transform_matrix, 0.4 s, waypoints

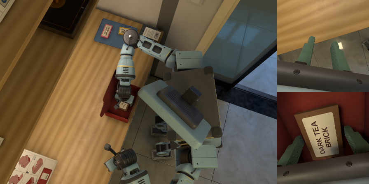R 373 -141 20, -1 0 -100, 93 -37 -1, 83. L 452 251 259, 38 0 -93, -76 -57 -31, 33. Base. Camera 405 348 1591, -8 -33 -94, -100 3 7
right matrix: 0.371 0.929 -0.006 0.373 0.929 -0.371 0.001 -0.141 -0.001 -0.006 -1.000 0.020; gripper: 0.083
left matrix: 0.527 -0.761 0.378 0.452 -0.823 -0.569 0.002 0.251 0.214 -0.312 -0.926 0.259; gripper: 0.033
base: 0.000 0.000 0.000

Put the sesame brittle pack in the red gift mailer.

right matrix: 0.371 0.929 -0.006 0.371 0.929 -0.371 0.001 -0.141 -0.001 -0.006 -1.000 0.069
left matrix: 0.527 -0.761 0.378 0.452 -0.823 -0.569 0.002 0.251 0.214 -0.312 -0.926 0.260
